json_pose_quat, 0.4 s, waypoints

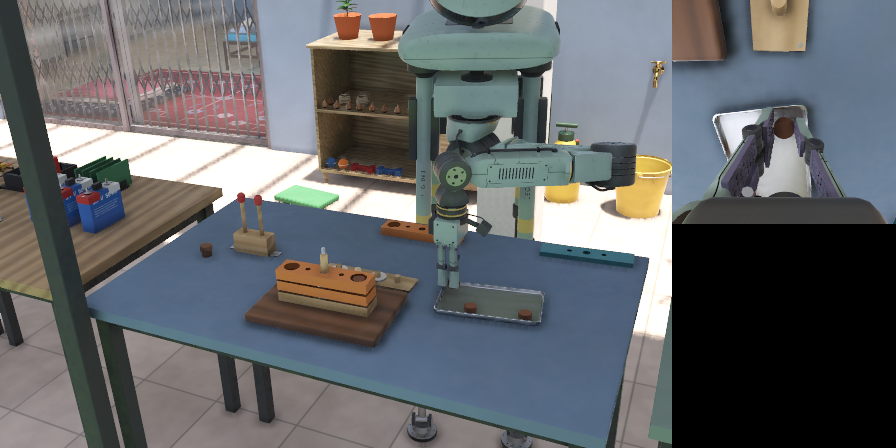R 562 -32 43, 0 0 -100, -97 24 0, 24. Base. Camera 1984 62 826, -88 -22 -42, -21 98 -6
{"arm": {"position": [0.562, -0.032, 0.043], "rotation": [0.001, -0.617, 0.787, -0.002], "gripper": 0.024}, "base": [0.000, 0.000, 0.000]}

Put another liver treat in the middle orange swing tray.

{"arm": {"position": [0.593, -0.144, 0.140], "gripper": 0.022}}
